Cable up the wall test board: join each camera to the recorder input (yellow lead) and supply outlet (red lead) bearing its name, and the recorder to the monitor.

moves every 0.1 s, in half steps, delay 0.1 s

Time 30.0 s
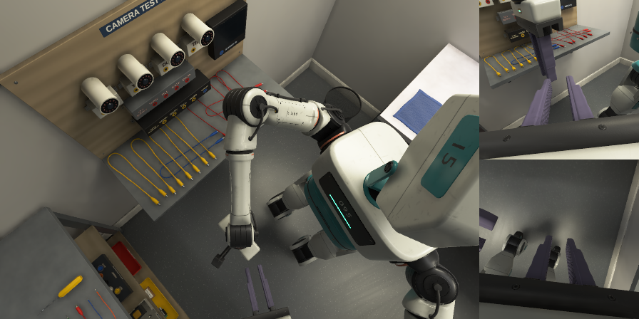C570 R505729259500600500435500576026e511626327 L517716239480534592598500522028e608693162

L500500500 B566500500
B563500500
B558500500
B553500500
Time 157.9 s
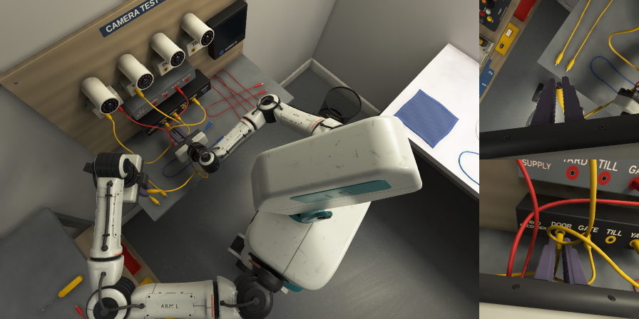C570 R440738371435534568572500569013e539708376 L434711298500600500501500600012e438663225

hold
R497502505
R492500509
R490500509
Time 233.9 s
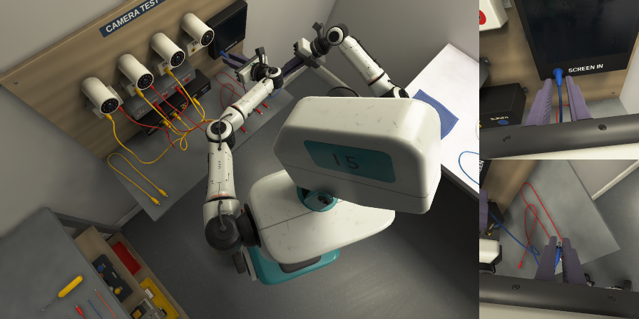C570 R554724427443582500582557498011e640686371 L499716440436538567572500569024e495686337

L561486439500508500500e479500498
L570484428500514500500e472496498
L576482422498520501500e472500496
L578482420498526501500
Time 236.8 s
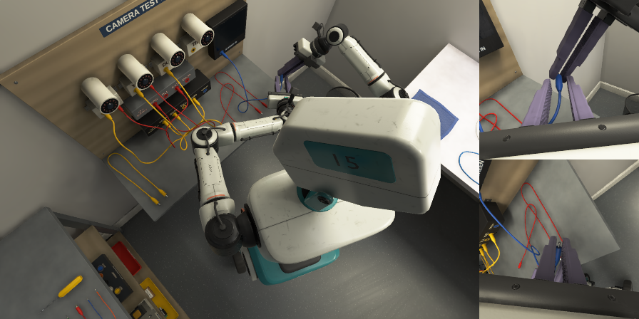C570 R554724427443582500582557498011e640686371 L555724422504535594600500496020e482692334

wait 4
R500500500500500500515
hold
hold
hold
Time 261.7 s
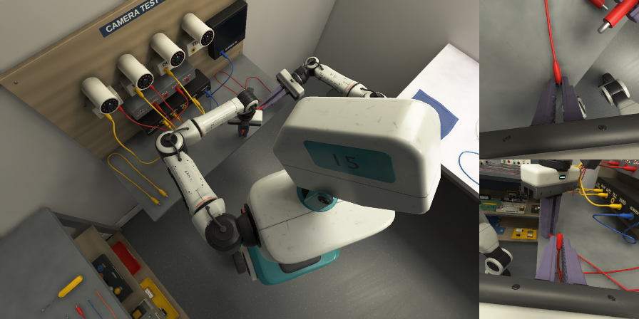C570 R535738395423534446442500582010e628695372 L516757373500600500600500495010e458684326

R499498498500502500500 L500496500
R496486495499510509500 L500480500
R495470489495520518500 L499458498500502500500
R495450483491532526500 L496436493500506500500
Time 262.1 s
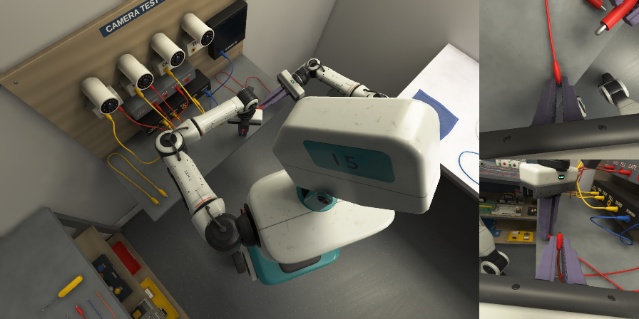C570 R534736394419530450447498585010e631695371 L516754373500600500600500494010e458683326

R493436477489542533500 L488420489500512500500
R492432475485546532500 L484406482500520500500e481444491
R490432474482544529500 L480398477498524501500
R484436467478542524500 L474398470498530501500
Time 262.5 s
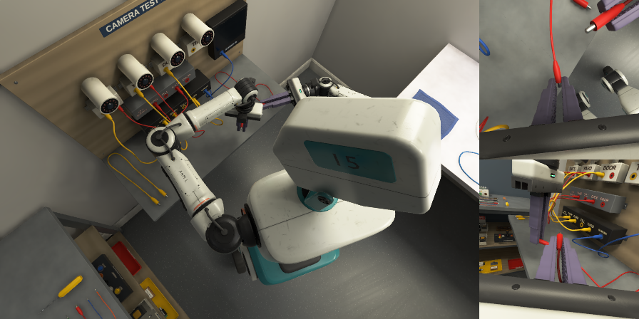C570 R532723389403508476476498597010e652700361 L514736370500600500599500483010e454674324

R479442460474542518500 L463406461498536501500
R471452453473538508500 L449426449498544501500
R463464447474532497500 L437448438498552501500
R453476443479526487500 L429470434498558499500e438474427
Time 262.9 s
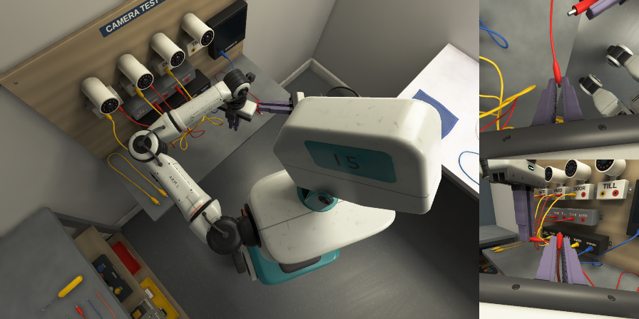C570 R527712380400497506505516599010e663704350 L504717360500600500589500454010e446665318

R448486441485520479500 L427482433498560499500
R448494439494514475500e454476554 L426486431498558501500
R448502441503512470500e433478562 L427488433498558501500
R448506441512510465500e407476571 L432488443498560501500
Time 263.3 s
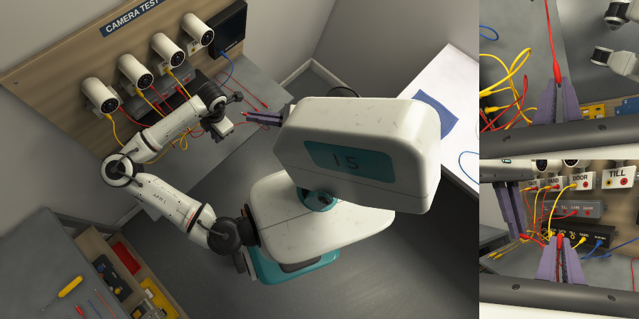C570 R516709367403513520522522595010e658702355 L488713345500600500561500421010e433662301

R449504443518508463500e388478570 L438492456498560501500
R461504455520506469500 L443496471498560501500
R474504470514504479500 L447496485498558501500
R488502487507502489500 L453498496498558501500
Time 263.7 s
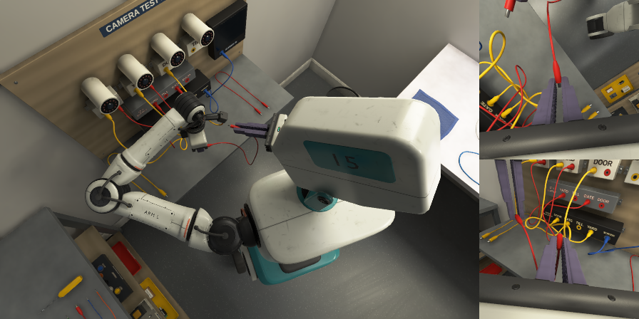C570 R506709356409532527530503595010e636698369 L475711337500600500520500402010e426664285

L458500500500556500500
L467500502500546500500
L475498501501534502500
L488500502501518502500
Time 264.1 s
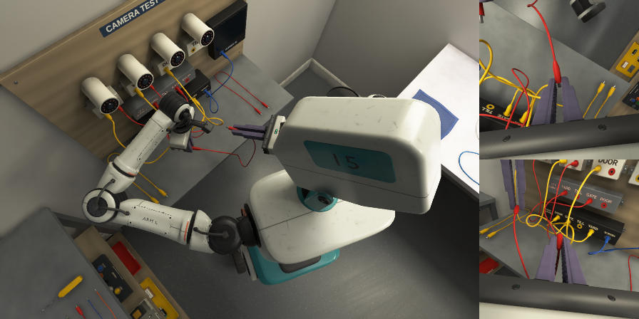C570 R505710355411534529531501595010e631697371 L467711337501600499483500401010e424666280

hold
L500500500
hold
hold
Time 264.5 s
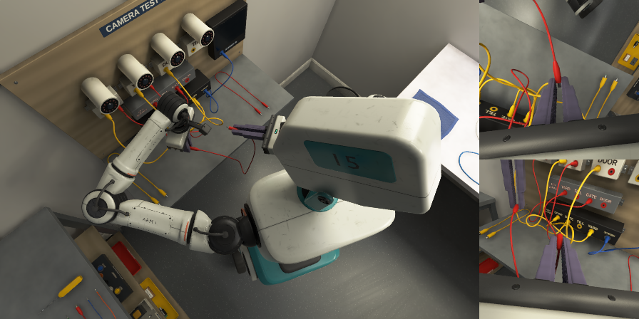C570 R505710355411534529531501595010e631697371 L466711337500600500478500402010e424667279

hold
hold
L500500500500502500500
hold
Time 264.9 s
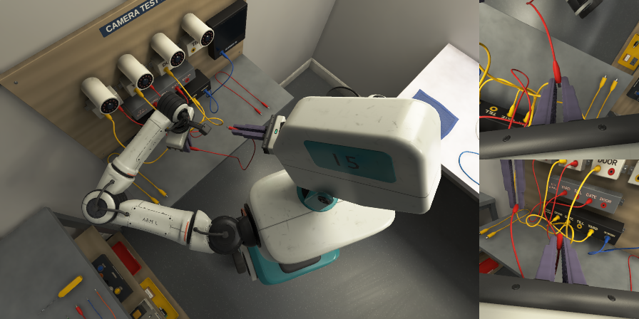C570 R505710355411534529531501595010e631697371 L466711337500600500478500402010e424666279

hold
hold
hold
B500500503
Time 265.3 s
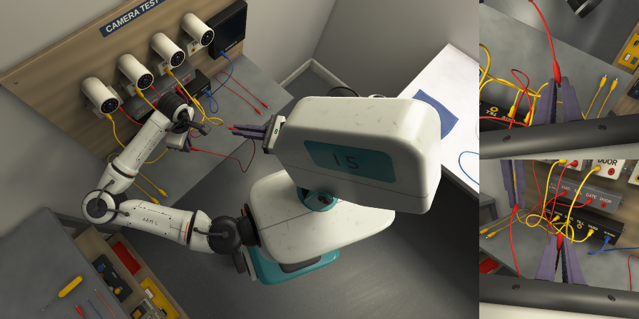C570 R505710355411534529531501595010e631697371 L466711337500600500477500403010e424667279

B500500516
B500500533
R498500499 B500500548
B500500555
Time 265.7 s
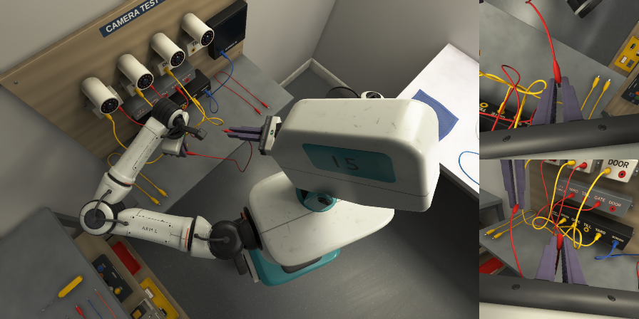C570 R499710351409534522524501597010e626697374 L461711331500600500484500401010e424667272

R499500498 L499500498 B500500552
B500500540
B500500522
L501500502
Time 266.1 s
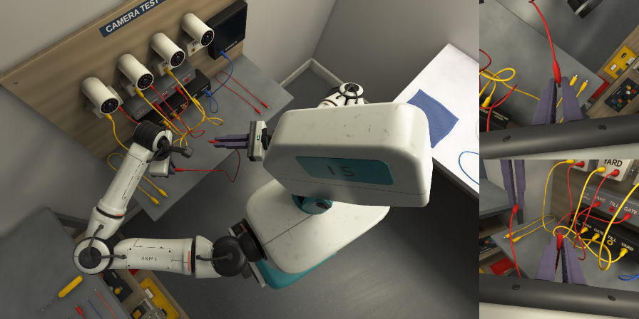C570 R488710341407534510511501599010e609697383 L453711316500600500498500400010e424667251

R503500503 L501500504
hold
R500500500
hold
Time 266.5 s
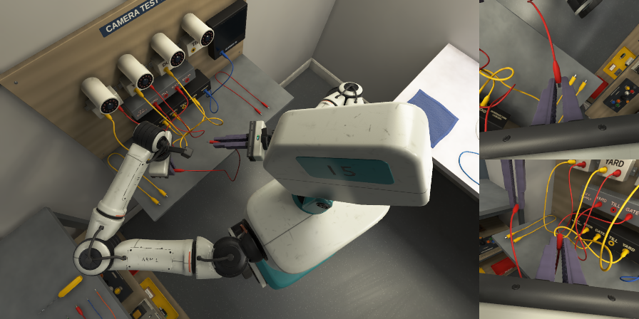C570 R488710342407534509510501599010e609697383 L453711316500600500498500400010e425667251

hold
hold
hold
hold
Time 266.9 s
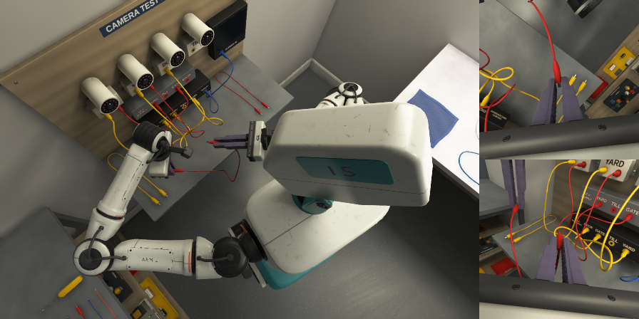C570 R488710342407534509510501599010e608697383 L453711316500600500498500400010e425667251

hold
R496494507501514496500
R490488514500532494500
R485484519501546496500
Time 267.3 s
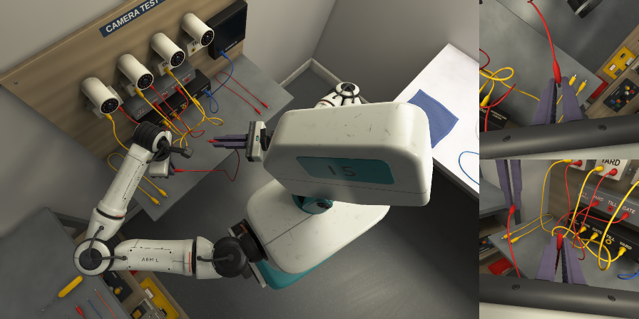C570 R488709342407535513514501599010e606697383 L453711316500600500498500400010e425667250

R483480526502556499500
R477482534501556504500
R467488544502552506500
R453496552501542504500
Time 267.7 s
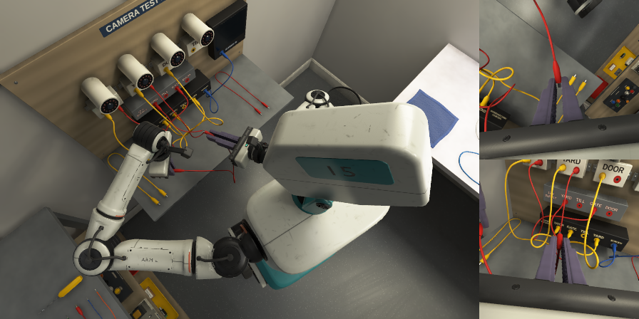C570 R483705349421536550553500585010e580701377 L453711316500600500498500400010e425667251

R443502559501532502500
R431504569500522500500
R423504576500512500500
R422508574500504500500
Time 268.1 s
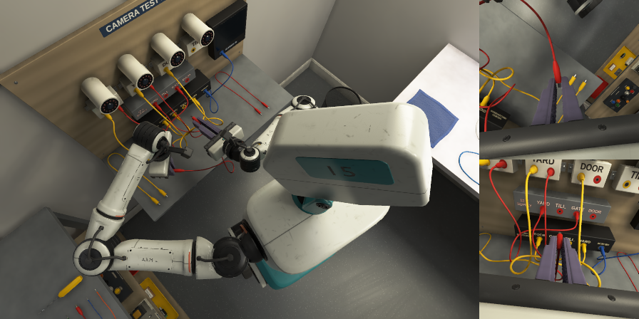C570 R472706361433535566570501571010e566700370 L453711316500600500498500400010e425667251

R427514569
R431520561
R437524553
R448522541
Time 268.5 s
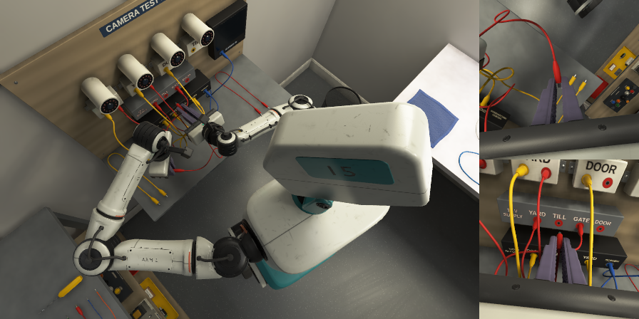C570 R454710377435535568572500569010e563697369 L453711316500600500498500400010e425667251

R463518528
R480510517
hold
hold
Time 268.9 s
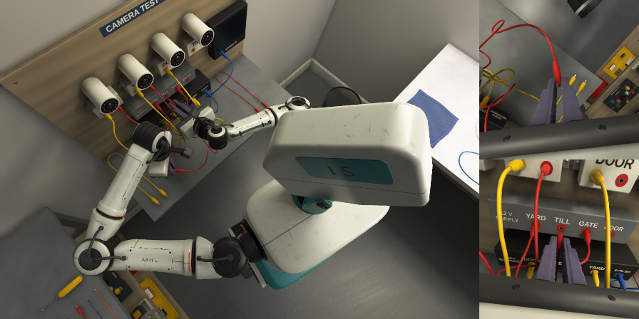C570 R448713383435535567572501570010e560697367 L453711316500600500498500400010e425667251

hold
hold
hold
hold
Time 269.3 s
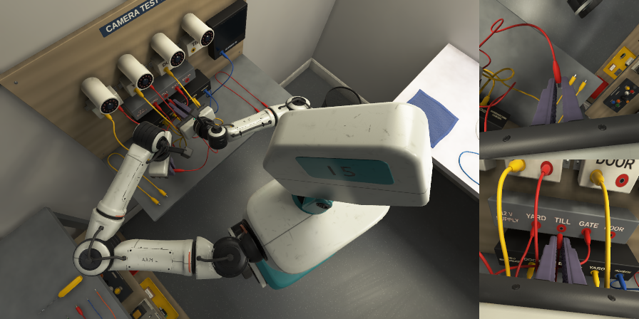C570 R448713383434535567572501570010e560697367 L453711316500600500498500400010e425667250

hold
R496500507502500501500
R491500513
R488500514
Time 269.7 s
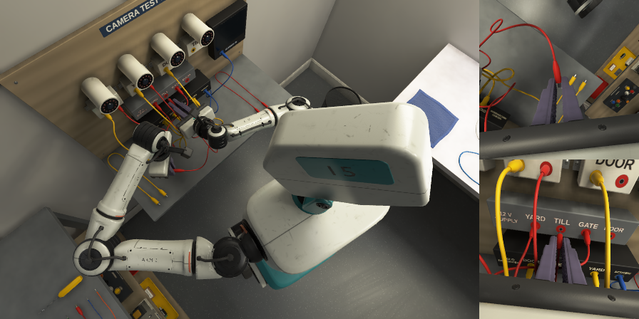C570 R447713384434534567572500570010e560697367 L453711316500600500498500400010e425667250

R489498512
R491500511
R489500512
R488500514502502501500
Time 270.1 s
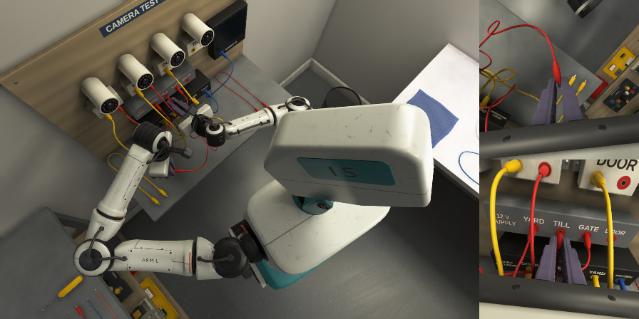C570 R446713385434534567572500570010e560696367 L454711316500600500498500400010e425667250

hold
hold
R490500514501498502500
hold
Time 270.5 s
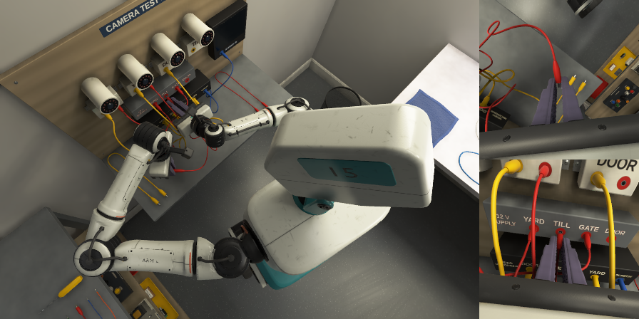C570 R446713385435534568572500569010e559696366 L454711316500600500498500400010e425667250

hold
R495500510
R499498504
R504496499
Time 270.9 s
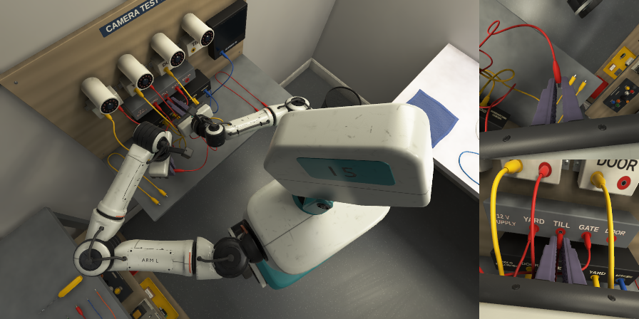C570 R446713385435534567572500570010e559696367 L453711316500600500498500400010e425667250

R509496495
hold
hold
R497500503
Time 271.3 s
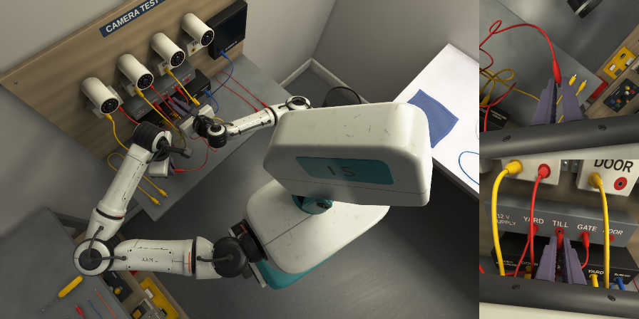C570 R447712384434533568572500570010e560697368 L453711316500600500498500400010e425667250

R492500507
R490500509
R490500509
hold
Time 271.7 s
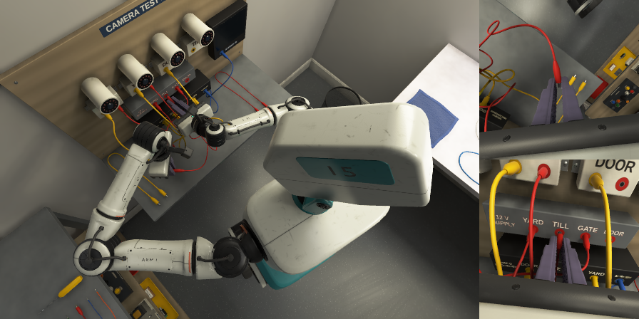C570 R446712385435534568572500569010e560696367 L454711316500600500498500400010e425667250

hold
hold
R495500506
R500500500
R503500497
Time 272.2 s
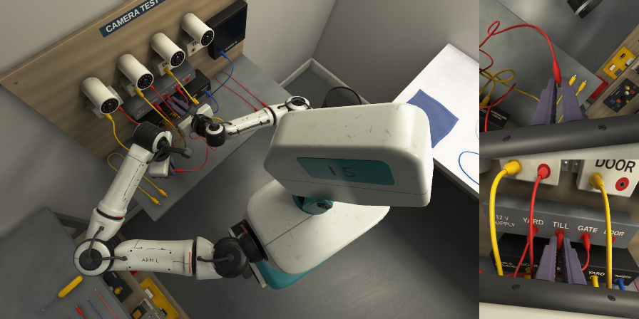C570 R446712385435534568572500569010e559696367 L453711316500600500498500400010e425667250

R508500491
hold
hold
R495502504
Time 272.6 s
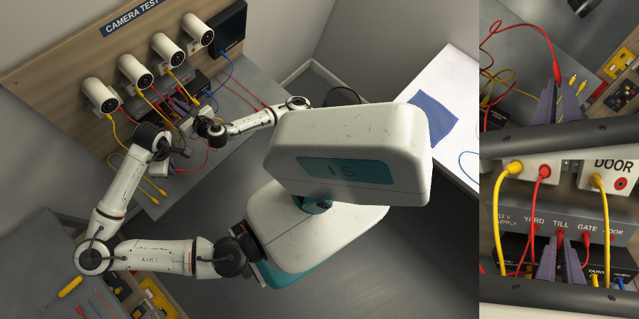C570 R447712384434533568572500570010e560697367 L453711316500600500498500400010e425667250

R492500509
R490498509
R490500509
hold
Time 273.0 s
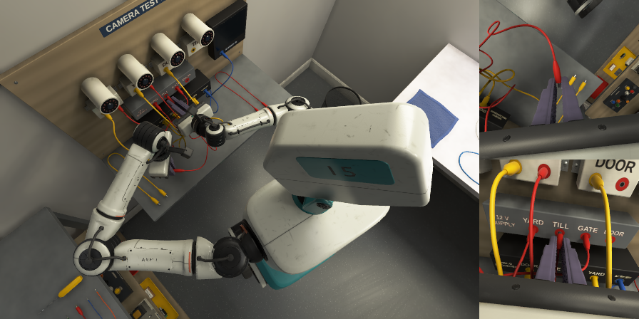C570 R446712385435534568572500569010e560696367 L454711316500600500498500400010e425667251

R492500509
hold
hold
hold
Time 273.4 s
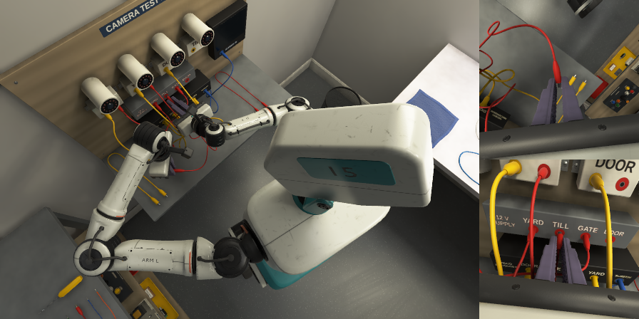C570 R446712385435534568572500569010e559696367 L454711316500600500498500400010e425667250

hold
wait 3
R495500504
R500500500
R503500495
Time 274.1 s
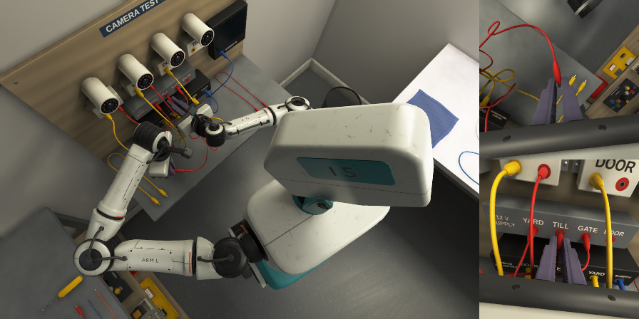C570 R446712385435534568572500569010e559696367 L454711316500600500498500400010e425667250

R508498491
hold
R502500499
R495502504
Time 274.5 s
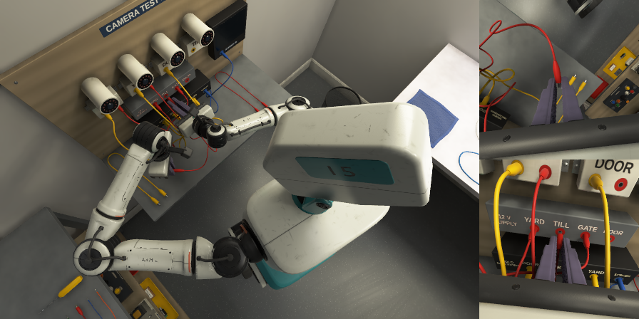C570 R447712384434533568572500570010e560697367 L453711316500600500498500400010e425667250

R492500507
R490498509
R491500511
hold
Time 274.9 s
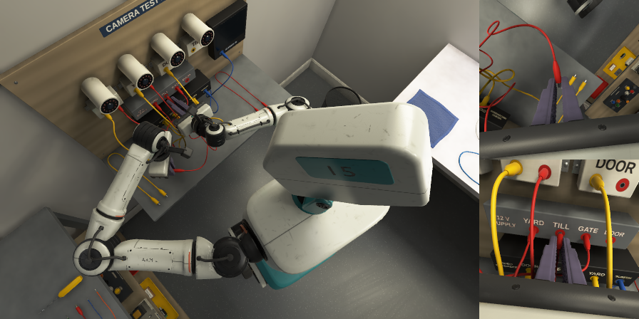C570 R446712385435534568572500570010e559696367 L453711316500600500498500400010e425667250

hold
hold
hold
R497500505
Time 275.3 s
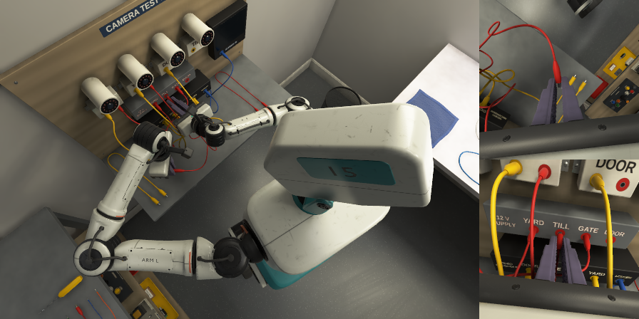C570 R446712385435534568572500569010e559696367 L454711316500600500498500400010e425667250

R500500500
R505502496
R508502493
R506502494
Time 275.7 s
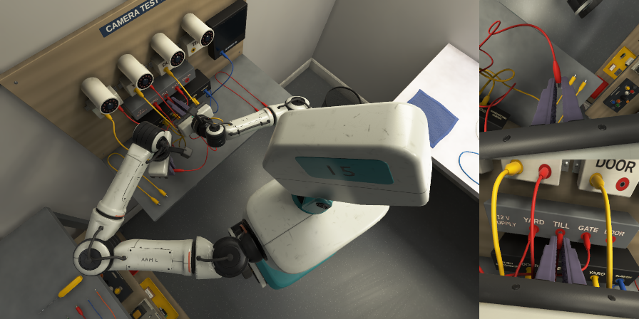C570 R446712385434533568572500570010e560696367 L453711316500600500498500400010e425667250

hold
R497500503
R492500509
R489498512
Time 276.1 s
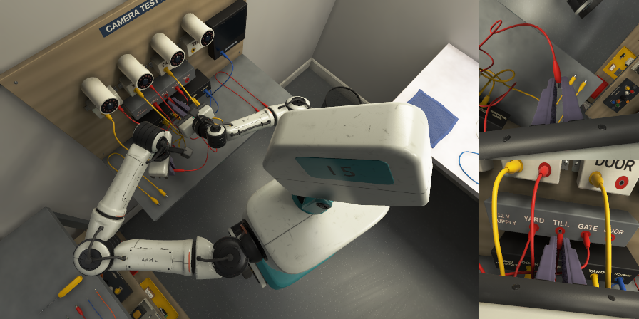C570 R446712385434533568572500570010e560697367 L453711316500600500498500400010e425667250

R490500509
R494500508
hold
hold
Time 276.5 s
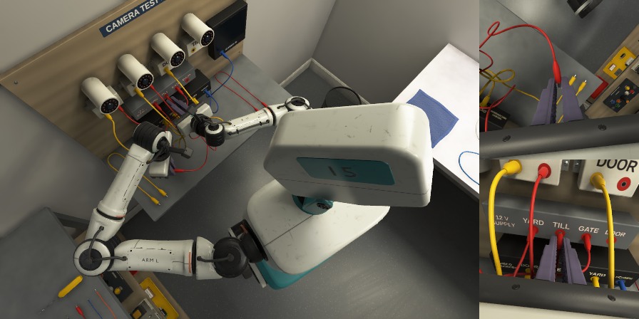C570 R445712386434534568572500570010e559696367 L454711316500600500498500400010e425667250

hold
R493500511
R490500514
R488500516
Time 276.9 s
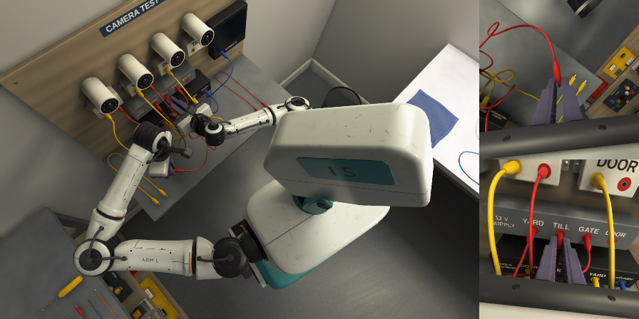C570 R445712386434534568572500570010e559696367 L454711316500600500498500400010e425667250

R485500519
R482500524
R480500525
R486500521
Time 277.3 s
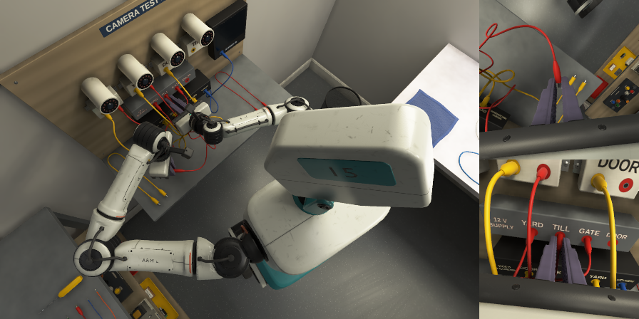C570 R444712387435534567572500570010e559696366 L454711316500600500498500400010e425667250

hold
R490500516
R495500510
R499500504
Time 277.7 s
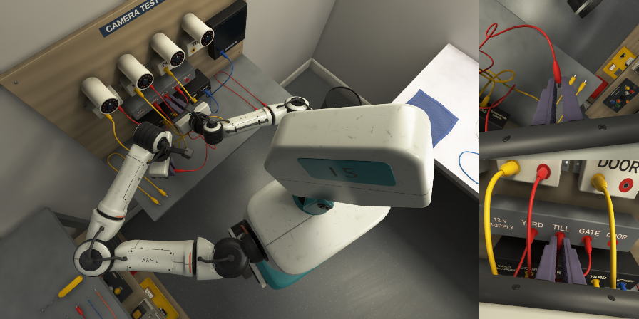C570 R444712387435535567572500570010e558696366 L454711316500600500498500400010e425667250

R502500499
R503500497
hold
hold
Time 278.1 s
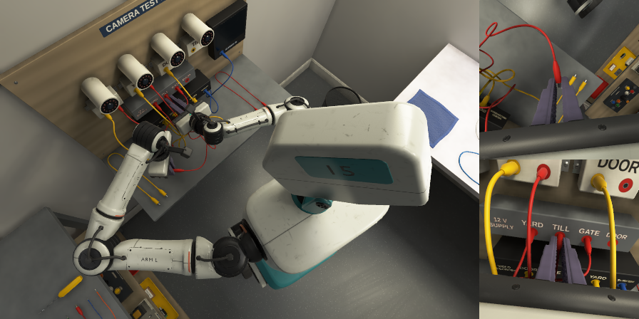C570 R444712387434533568572500570010e559696367 L453711316500600500498500400010e425667251

R501500498500500500514
hold
R503500497
hold
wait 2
